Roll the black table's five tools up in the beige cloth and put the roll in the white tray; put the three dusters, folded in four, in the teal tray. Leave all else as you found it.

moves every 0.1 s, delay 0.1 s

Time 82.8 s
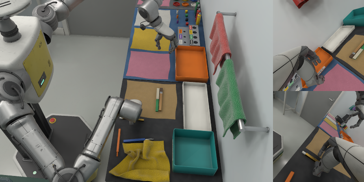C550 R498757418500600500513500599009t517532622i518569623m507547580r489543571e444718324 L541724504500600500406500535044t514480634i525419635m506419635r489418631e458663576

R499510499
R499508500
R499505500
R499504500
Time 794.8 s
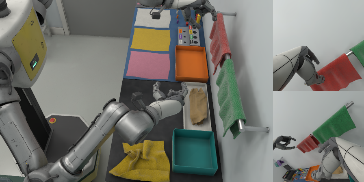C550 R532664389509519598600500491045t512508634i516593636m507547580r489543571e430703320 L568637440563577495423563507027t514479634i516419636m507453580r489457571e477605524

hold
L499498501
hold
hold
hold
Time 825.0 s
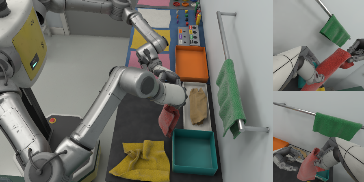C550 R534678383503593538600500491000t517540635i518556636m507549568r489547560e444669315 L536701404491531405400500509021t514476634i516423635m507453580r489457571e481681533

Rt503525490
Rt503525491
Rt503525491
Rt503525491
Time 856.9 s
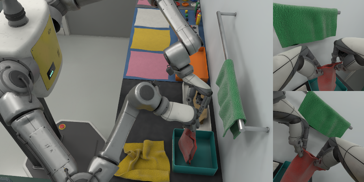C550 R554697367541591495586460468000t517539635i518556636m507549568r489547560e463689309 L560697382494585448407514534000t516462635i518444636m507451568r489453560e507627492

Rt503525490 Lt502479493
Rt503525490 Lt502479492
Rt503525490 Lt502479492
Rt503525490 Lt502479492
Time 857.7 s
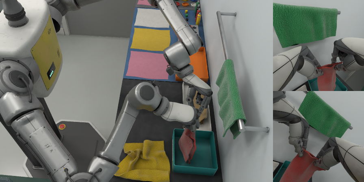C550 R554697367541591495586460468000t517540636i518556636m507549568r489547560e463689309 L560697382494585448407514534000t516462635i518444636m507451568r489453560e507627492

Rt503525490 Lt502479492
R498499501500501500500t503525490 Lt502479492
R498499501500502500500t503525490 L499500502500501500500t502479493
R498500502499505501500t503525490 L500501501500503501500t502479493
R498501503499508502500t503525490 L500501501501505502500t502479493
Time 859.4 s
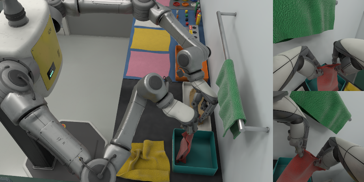C550 R554705368531594484575466443000t517540636i518556636m507549568r489547560e472694321 L564705381479586453415507551000t516462635i518444636m507451568r489453560e510654493

R502505499t503525490 L503505501t502479492
R500502500t503525490 Lt502479492
R499500500t503526490 L500499502t502479492
Rt503526491 Lt502479493
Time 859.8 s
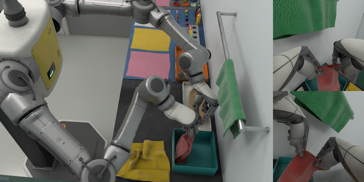C550 R555707368531594484575466443000t517539635i518556636m507549568r489547560e472694321 L565707381479585453415507551000t516462635i518444636m507451568r489453560e510655492

R499499500t503526491 Lt502479493
Rt503526490 Lt502479493
Rt503525490 Lt502479492
Rt503525490 Lt502479492
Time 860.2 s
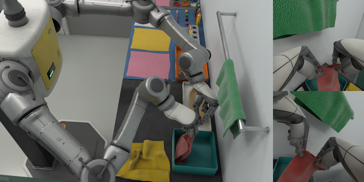C550 R555707368531594484575466443000t517540636i518556636m507549568r489547560e472694321 L565707381479585453415507551000t516462635i518444636m507451568r489453560e510655492

Rt503525490 L499498502t502479492
R498498501t503526490 L498497502t502479493
R496496501500499500500t503526490 L497495502t502479493
R493491501500497500500t503526491 L494491503500499500500t502479493
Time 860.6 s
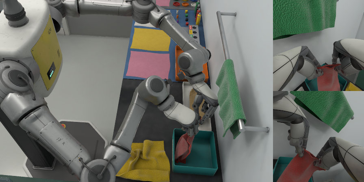C550 R555706368531594484575466444000t517539635i518556636m507549568r489547560e471694321 L565707381479585453414507551000t516462635i518444636m507451568r489453560e510655492

R491488500500496500500t503526490 L490487504500498500500t502479492
R489486501500496500500t503526490 L488485504500498500500t502479492
R488487501500495500500t503525490 L487486504500498500500t502479492
R488489501499495500500t503525490 L488488504500497500500t502479493
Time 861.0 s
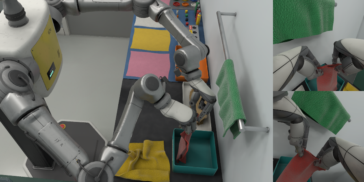C550 R551701368532594486578466448000t517539635i518556636m507549568r489547560e470693318 L560702381480585452413507549000t516462635i518444636m507451568r489453560e510647495

R489492500499495500500t503525490 L488491504500497500500t502479493e499480502
R489494501500495500500t503526491 L488493504501497500500t502479493
R489494500500495500500t503526491 L487494504501497500500t502479492
R490495500500496500500t503526491 L488494504500497500500t502479492
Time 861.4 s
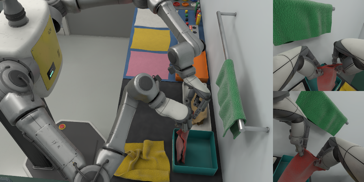C550 R547699368533594488582465454000t517540636i518556636m507549568r489547560e467692315 L556699382483585451411507544000t516462635i518444636m507451568r489453560e509636496

R492497500500496501500t503525490e495496493 L490496504500498500500t502479492
R495500500500496501500t503525490e495496493 L493499504t502479493
R498503500500497500500t503525490 L496503504500499500500t503479493
R500505500500497500500t503525490 L499505503t503479493
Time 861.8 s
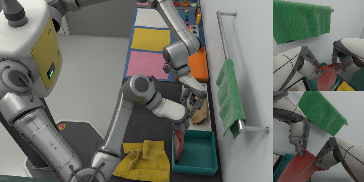C550 R545699368533594490584466458000t517539635i518556636m507549568r489547560e465691312 L553699383484585450410507542000t516462635i518444636m507451568r489453560e508632496

R502506499t503525490 L502505502t503479492
R504506499500498500500t503526490 L504506502t502479492
R507506499t503526491 L507506502501499500500t502479492
R509506498499498500500t503526491 L509506502500498500500t503479493
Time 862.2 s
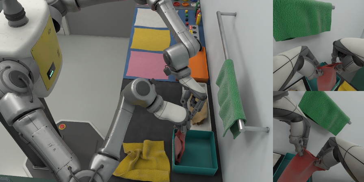C550 R548702368533594491585466460000t517539635i518556636m507549568r489547560e464692312 L555702383484586451409507542000t516462635i518444636m507451568r489453560e509635495

R510507498t503526490 L509506501t503479493
R509506498500499499500t503525490 L510505502t503479493
R509506499500499499500t503525490 L510505502500499499500t503479493
R509506499500499500500t503525490 L509505502500498500500t503479492
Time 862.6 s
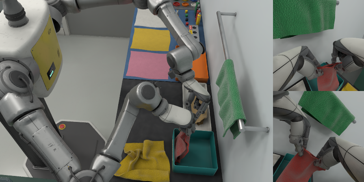C550 R552705368533594491586466462000t517540635i518556636m507549568r489547560e464693312 L559705382485585450409507541000t516462635i518444636m507451568r489453560e509640494

R508505499500499500500t503525490 L507504502t503479492
R505503499t503525490 L505503502t503479493
Rt503526491 L503501502500499499500t503479493
Rt503526491 Lt503479493
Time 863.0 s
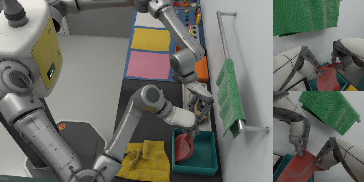C550 R555707367533594491586466463000t517539635i518556636m507549568r489547560e464693313 L562707382485585450408507539000t516462635i518444636m507451568r489453560e510642492

Rt503526491 Lt503479493
R499499500t503525490 Lt503479492
Rt503525490 Lt503479492
Rt503525490 L499499503t503479493
Rt503525490 Lt503479493
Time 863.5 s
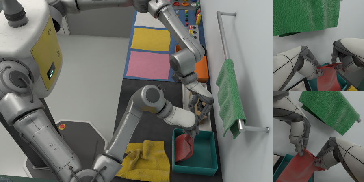C550 R555707367533594491586466463000t517540635i518556636m507549568r489547560e464693313 L562707382486585450408507539000t516462635i518444636m507451568r489453560e510642492

Rt503525490 Lt503479493
Rt503525490 Lt503479493
Rt503525490 Lt503479493
R499499499500499500500t503526491 Lt503479493
R500499499t503526491 L500499502t503479492
R503499499500498500500t503526491 L502498502500499500500t503479492
R507499499499497500500t503525490e502494498 L506498503500497500500t503479492
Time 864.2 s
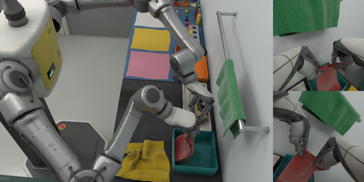C550 R555707367534594492587466464000t517540636i518556636m507549568r489547560e464693312 L562707382486586450408507539000t516462635i518444636m507451568r489453560e510642492

R511499498499496500500t503525490 L508498503500495500500t503479493
R513499498500495500500t503525490 L510499502500494500500t503479493
R514499498500494500500t503525490 L511499502500494500500t503479493
R514500497500494499500t503525490 L511499502500495499500t503479493
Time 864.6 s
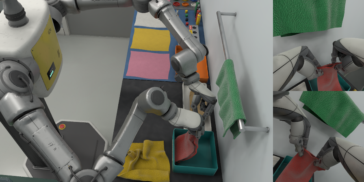C550 R561707367534594494589466469000t517540635i518556636m507549568r489547560e465691312 L566707382489585449406507532000t516462635i518444636m507451568r489453560e509640489

R514501497500494499500t503525490 L510501502500494499500t503479493
R513504498500494499500t503525491 L510504502500494499500t503479493
R513506497501494499500t503526491 L510506502500494499500t503479493
R513508497501494499500t503526491 L510507502500494499500t503479493
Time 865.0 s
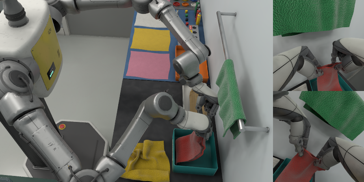C550 R566708366534594496591466476000t517539635i518556636m507549568r489547560e465690311 L571708381493585448404507526000t516462635i518444636m507451568r489453560e509639486

R513508497500494498500t503525490 L509507502500494499500t503479493
R512507498500495498500t503525490 L508507502500495499500t503479492
R509506498500496499500t503525490e501498500 L506505502500496499500t503479492
R506504499500497499500t503525490 L504503503500497499500t503479493
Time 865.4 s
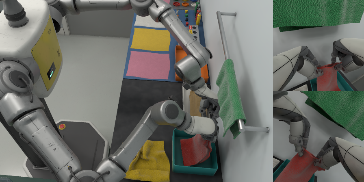C550 R573712365536593500592465484000t517540635i518556636m507548568r489547560e465690311 L576712381498585448402508518000t516462635i518444636m507451568r489453560e509640481

Rt503525490 L501501503t503479493
R500499499t503525490 Lt503479493
Rt503525490 Lt503479493
Rt503525491 Lt503479493
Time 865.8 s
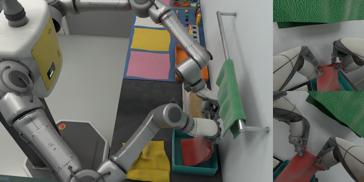C550 R574713365536593501592464485000t517539635i518556636m507549568r489547560e465690311 L577713381499585448402509516000t516462635i518444636m507451568r489453560e509640480

Rt503525491 Lt503479493
Rt503525491 Lt503479493
Rt503525490 Lt503479492
Rt503525490 Lt503479492
Rt503525490 Lt503479493
Rt503525491 Lt503479493
R500500499t503525491 L499500503t503479493
R501503499500499500500t503525491 L500502503500499500500t503479493
R503508499500498500500t503525490 L502508502500498500500t503479493
R506514498500497500500t503525490 L504514502500497499500t503479493
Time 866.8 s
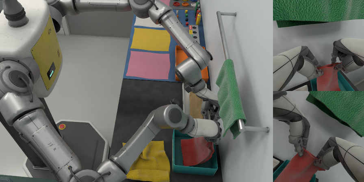C550 R575715365536593502592464486000t517539635i518556636m507548568r489547560e465691311 L577715381500585448401508515000t516462635i518444636m507451568r489453560e509642479

R508519498500496499500t503525490 L505519502500496499500t503479493
R509521498500496499500t503525491 L505520502500495500500t503479492
R507521498499496499500t503525491 L504521502501495500500t503479492
R505520499499497499500t503525491 L503520503501496499500t503479493
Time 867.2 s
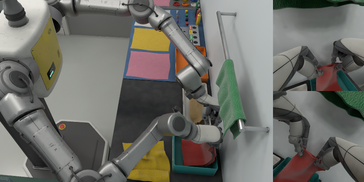C550 R579724365536593504593464492000t517539635i518556636m507549568r489547560e464695313 L580724381503585448401508509000t516462635i518444636m507451568r489453560e508647474

R503518499500497499500t503525490 L501518503501497498500t503479493
R501517499500497498500t503525490 L498516503502497497500t503479493
R497515499500498497500t503525490 L494514502502497497500t503479493
R492512499500498497500t503525491 L490511502501498497500t503479493
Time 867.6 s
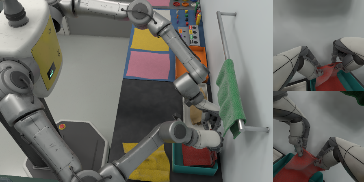C550 R580731365538592505592462495000t517540635i518556636m507549568r489547560e462699314 L581732381507586450401511505000t516462635i518444636m507451568r489453560e507648468

R489510500501498497500t503525491e489509497 L487509504501498497500t503479493
R488508500501498496500t503525491e488510497 L485507504502499496500t503479493
R486507500500499496500t503525490e486513498 L484506504502499496500t503479493
R485507500500500496500t503525490e486513498 L484506504502499496500t503479493
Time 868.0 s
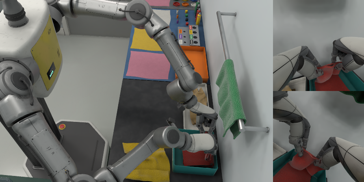C550 R575735365542590507591458497000t517540635i518556636m507548568r489547560e456704313 L576735381512586451401516504000t516462635i518444636m507451568r489453560e506645466

R486507501500500496500t503525490 L485507504501499496500t503479493
R486508500500500496500t503525491 L484507503501499497500t503479493
R486508500500499497500t503525491 L485507504501499497500t502479493
R486508500500499497500t503525491 L486507504501500497500t502479493
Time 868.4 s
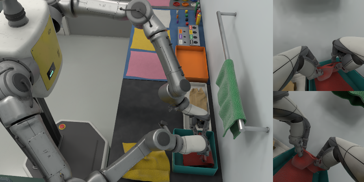C550 R570738365547588508588453497000t517540635i518556636m507548568r489547560e450709312 L570738382517586452402521503000t516461635i518444636m507451568r489453560e507646468

R486508500500500497500t503525490 L486508504500500497500t502479493
R487509500501500498500t503525490 L487508504500500498500t502479493
R489508500t503525490 L488509504t502479493
R490508500500499499500t503525491 L490508503500500499500t502479493
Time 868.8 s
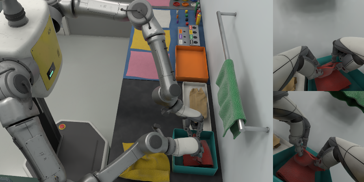C550 R565742366549587509587451497000t517540635i518556636m507549568r489547560e445713312 L565742382519586452403524504000t517461635i518444636m507451568r489453560e507649469

R491508500t503525491 L491507503t502479493
R493507500t503525491 L492507503t502479493
R495505500t503525490 L494505503t502479493
R496502500t503525490 L497502503t502479493
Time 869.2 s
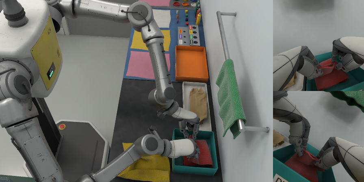C550 R562745366550586509587450497000t517540635i518556636m507549568r489547560e442716313 L563745382520585452403524504000t517461635i518444636m507451568r489453560e507651470

Rt503525490 L498500503t502479493
R499499499t503525490 Lt502479493
Rt503525491 Lt502479493
Rt503525491 Lt502479493
Rt503525491 Lt502479493
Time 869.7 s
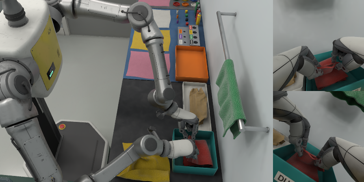C550 R562745366550586509587450497000t517540635i518556636m507549568r489547560e441716313 L562745382520585452403524504000t517461635i518444636m507451568r489453560e507652470

R499499500t503525490 Lt502480492
R498500500t503525490 L499500503t502480492
R498501500t503525490 L498502503t502480493
R498502499t503525490 L497503502t502479493
R498502499t503525491 L497502502t502479493
R498501499t503525491 L498501503t502479493
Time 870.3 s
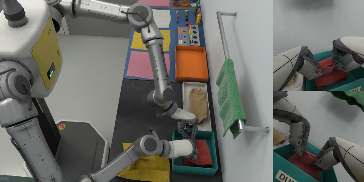C550 R561746366550586509587450497000t517540635i518556636m507549568r489547560e441717313 L562747382520585452403524504000t516461635i518444636m507451568r489453560e507653470

R498500500t503525491 Lt502479493
Rt503525490 Lt502479493
Rt503525490 Lt502479493
Rt503525490 Lt502479493
Rt503525491 Lt502479493
Rt502520493i503482493m500500502r500499502 Lt502484494i503516494m500501502r500501501
Rt500506497i500497498m500499506r500498505 Lt500496497i500501498m500501507r500502505
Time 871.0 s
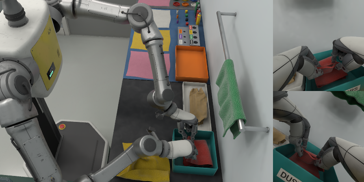C550 R561747366550586509587450497000t517540635i518556636m507549568r489547560e440717313 L562747382520585452403524504000t517461635i518444636m507451568r489453560e507653470

Rt499494499i498511500m500497509r500497510 Lt499505499i498487501m500501508r500503509
Rt499492499i496514499m500498509 Lt499507499i497487499m500500507r500502509
Rt499491499i497513498m500500507r500499506 Lt499508500i498487499m500500503
Rt499495500i498507500m500500503 Lt499504500i499494499m499500502r500500503
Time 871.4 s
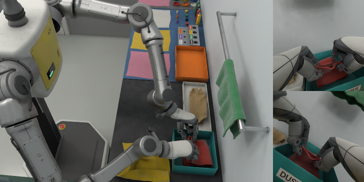C550 R561747366550586509587450497006t516534634i517567635m507546578r489543570e440717313 L562747383520586452403524504007t516466634i517433636m507452576r489456570e507653470

Ri499501500m500501502 Li500499500m499500502
Lm500500502
Rt500501500 Lm500500502
Ri500499500 Lm500500502
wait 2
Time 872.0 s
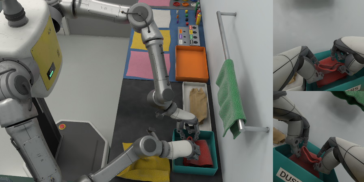C550 R561747366550586509587450497011t515531634i516570635m507547580r489543571e440717313 L562747383520586452403524504011t515469634i516430635m507453580r489456571e507653470

R499498501t500499500i500501500 L498498501t500501500i500499500
R498497501 L498497501
R497493500 L498494501
R497490500500500501500 L497491502
R497488501 L495488502
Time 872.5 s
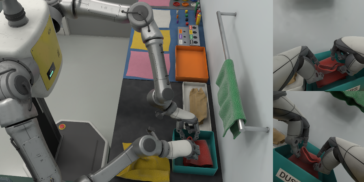C550 R560745366549587509587451497012t515530634i516571635m507547581r489543571e440716312 L561745383520586452403524504013t515470634i517429635m507453580r489456571e508652471

R496487501500500502500e506488493 L495487502
R495485500500500502500e506486491 L495485503t500497500i500503500r500500499
R494482499500501503500t500498500i500502500e507484490 L495483505t500495499i500505499m500500499
R492478499500501504500t500497500i500503500 L493478508500501501500t500497499i500503499
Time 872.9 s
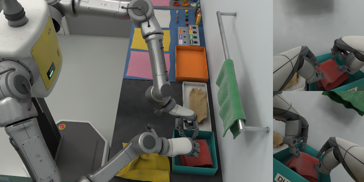C550 R558739365547588509588453496013t515530634i516571635m507547581r489543571e442711308 L559739384520585452403524504009t516468634i517431635m507453580r489456571e508646473

R491472498501501506500 L492473511499501502500t500502500i500497500
R489468497501501507500 L491470513499502503500t499506501i499494501m500500501r500500501
R488466497501501508500 L490468514499502503500i499494501
R488466496501501508500e509467485 L490466514499502503500
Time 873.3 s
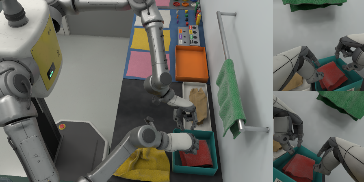C550 R554727364538592510592462494016t515528634i516574635m507547581r489543571e444700302 L556727388516585451402522505014t515471634i516428635m507453580r489456571e508635480

R489466496501501508500e509467487 L490467513499502503500
R490468497501501507500e508469489 L491469513499503502500
R491472498501501506500 L492473512499502502500
R493480499501501505500 L494481508
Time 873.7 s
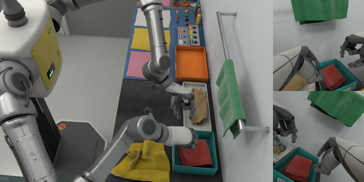C550 R550715362530595511595471492016t515527634i516574635m507547581r489543571e447687297 L552715394512585449402519508016t515472634i516427636m507453580r489456572e506624488

R496488499 L496489504500501501500
R498495499 L498495502
hold
hold
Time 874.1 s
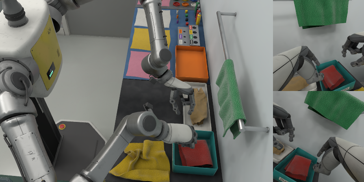C550 R549712361527596512596474492016t515527634i516574635m507547581r489543571e447685296 L551712394511585449402518509016t515472634i516427636m507453580r489456572e506621489

R499499502
R499498502t500498500i500502500 L499499502t500501500i500499500
R499495503t499495500i500505500 L499497505499500500500t499504500i500496500
R499490505498501500500 L499493509498500500500t499508500i500492500
R500479510496501500500 L499484518497500500500
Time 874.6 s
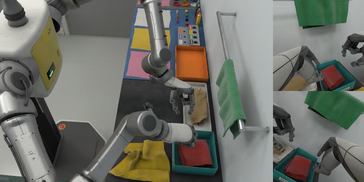C550 R549711362527596511596474492021t514525634i517577635m507547581r489543571e448684296 L551711395511585448402518508019t515474634i516424636m507453580r489456572e506621492

R501468515494502499500t500499500 L500476527495499501500i500496500e495488529
R501459519493502499500 L500471535494499501500e491484538
R501455520492502499500 L500469538493499500500e489485543
R502454520491503499500 L500467538493499500500
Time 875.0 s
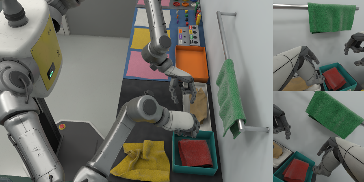C550 R549697368529596502596472492024t514523634i517579635m507547581r489543571e459677301 L552701407511581443402518506028t514480634i516419636m507453580r489456572e502614508

R502454520491503498500 L500467538493499501500
R501455521491502498500 L500467538493499501500
R501454520492502499500e531471523 L500467538493499501500
R502455520492503499500e531469526 L500468537493499500500
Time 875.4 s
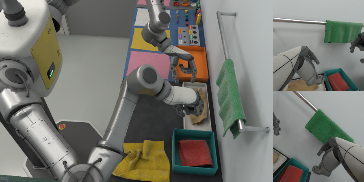C550 R551678375531595489594468492024t514523634i517579635m507547581r489543571e472666309 L552687422512575435402518502028t514480634i516419636m507453580r489456572e494608527

R503457520491503498500t500498500i500502500e529471528 L500470535493499500500i500499500
R505460520491503498500t500496500i500504500e525472527 L502475532493499500500t500504500i500496500
R507462519492503498500 L503478529492499500500t499505500i500495500
R508465518492503498500 L503482526492499500500
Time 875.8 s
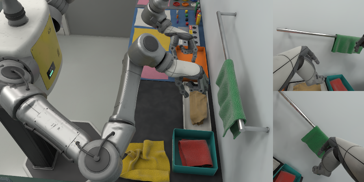C550 R553661383532592476593465492027t514520634i517581635m507547581r489543571e483653321 L553675436513568427402518499031t513482634i516417636m507453580r489456572e485606542

R509467518492503498500 L504483524492499500500
R509467519492503497500e515469527 L504483524493499500500
R509467518492503497500e510460524 L504483524493498500500
R509469516493503497500e508464524 L503483521493498499500
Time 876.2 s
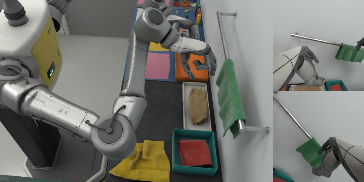C550 R558647390534587464592461492029t513519634i516582635m507547581r489543571e490640332 L555668447514559421402517495035t513485634i516414636m507453580r489456572e478608551

R511474514494503498500 L503484517493499499500
R515484511495502499500 L504487511495500500500
R519493508495501499500 L505491505496500500500
R521501504496501499500 L505493499
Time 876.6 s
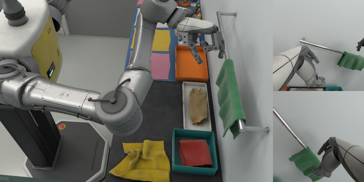C550 R563637396533583455591459492029t513519634i516582635m507547581r489543571e493632342 L557662453516552416402517492035t513485634i516414636m507453580r489456572e474609556

R521504503497501499500 L504493497498500500500
R519504502498501499500 L503493497
R517503503498501499500 L502494497
R512502502 L502496498499500499500
